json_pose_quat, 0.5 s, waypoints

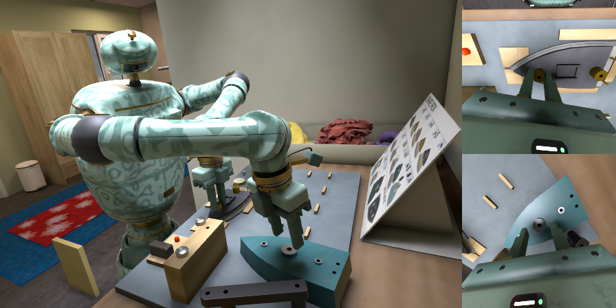R 681 -240 905, 8 15 -99, 87 -50 0, 44. L 441 -106 863, 0 0 -100, 24 97 0, 21. Base. Camera 824 -659 1226, -48 82 -31, 88 46 -13
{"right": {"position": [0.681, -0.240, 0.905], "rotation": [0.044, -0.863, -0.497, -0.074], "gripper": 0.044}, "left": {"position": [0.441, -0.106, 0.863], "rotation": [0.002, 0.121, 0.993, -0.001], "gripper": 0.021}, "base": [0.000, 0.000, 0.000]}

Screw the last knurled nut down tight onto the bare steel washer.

{"left": {"position": [0.440, -0.106, 0.862], "rotation": [0.000, 0.653, 0.757, -0.002], "gripper": 0.013}}
